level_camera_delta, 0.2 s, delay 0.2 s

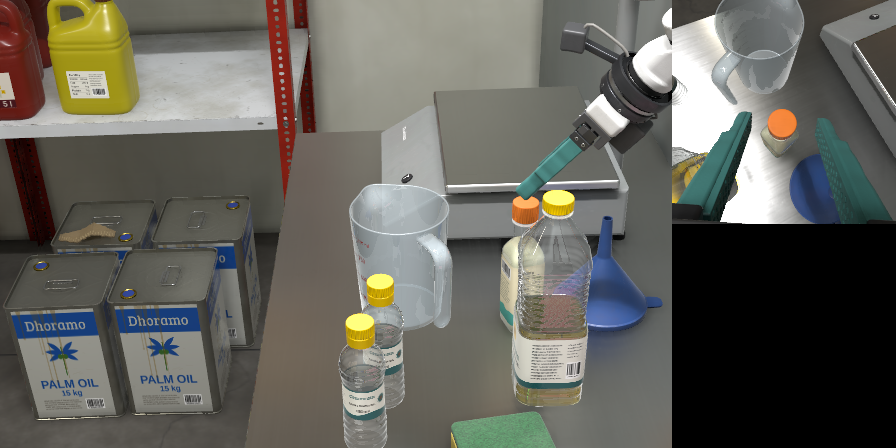R 199 525 970, -52 79 33, 54 0 84, 54. Camera 733, -3 51 86, 100 5 0

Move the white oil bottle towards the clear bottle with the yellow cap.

R490537507500499500500
